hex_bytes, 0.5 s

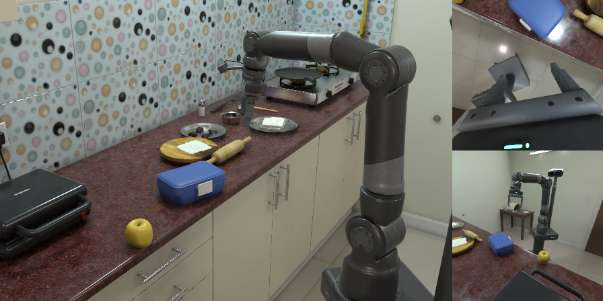R 61 491 1458, -15 99 7, -6 -8 100, 92. Camera 795, 0 38 92, 100 -1 0

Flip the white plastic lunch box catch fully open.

92E7FCAD573E88FC32392
